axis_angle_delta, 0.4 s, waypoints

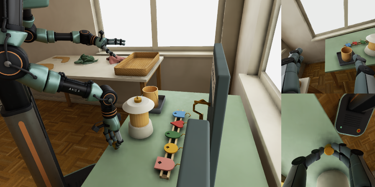R 212 -274 32, 0 0 -100, -24 97 0, 17, tips 0 -17 145, 12 16 146, -12 18 147. L 460 202 324, 69 -65 -32, -73 -62 -29, 126, tips 0 75 145, 12 -74 147, -12 -74 147. Base. Camera 56 -900 578, 39 81 -45, 88 -47 -8

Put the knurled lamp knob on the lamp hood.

right position: 0.1 0.0 1.0; gripper: 0.3; thumb: 0.0 1.1 -0.4; index: 0.0 -0.7 -0.2; middle: 0.0 -1.1 -0.4
left position: 0.0 0.0 0.0
base: 0.0 0.0 0.0
